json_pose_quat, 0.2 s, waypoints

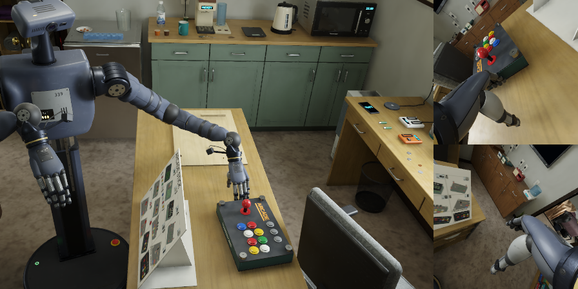R 496 -33 354, 1 0 -100, 97 26 1, 96, tips 15 -12 123, 21 106 124, 4 106 125, -13 107 122, -28 104 102. L 350 628 30, 0 0 -100, -99 11 0, 92, tips 16 7 124, 21 -101 125, 5 -100 125, -12 -102 122, -28 -100 105. Base. Camera 1470 -33 1130, -74 38 -55, 41 91 7
{"right": {"position": [0.496, -0.033, 0.354], "rotation": [0.003, 0.608, 0.794, 0.002], "gripper": 0.096, "thumb": [0.015, -0.012, 0.123], "index": [0.021, 0.106, 0.124], "middle": [0.004, 0.106, 0.125], "ring": [-0.013, 0.107, 0.122], "little": [-0.028, 0.104, 0.102]}, "left": {"position": [0.350, 0.628, 0.030], "rotation": [0.000, 0.667, -0.745, 0.000], "gripper": 0.092, "thumb": [0.016, 0.007, 0.124], "index": [0.021, -0.101, 0.125], "middle": [0.005, -0.100, 0.125], "ring": [-0.012, -0.102, 0.122], "little": [-0.028, -0.100, 0.105]}, "base": [0.000, 0.000, 0.000]}

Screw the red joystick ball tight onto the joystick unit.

{"right": {"position": [0.500, -0.035, 0.353], "rotation": [0.001, 0.608, 0.794, 0.001]}, "left": {"position": [0.372, 0.623, 0.035], "rotation": [-0.001, 0.662, -0.750, -0.002], "gripper": 0.096, "thumb": [0.015, 0.006, 0.124], "index": [0.021, -0.100, 0.125], "middle": [0.005, -0.126, 0.116], "ring": [-0.012, -0.101, 0.122], "little": [-0.028, -0.101, 0.104]}}
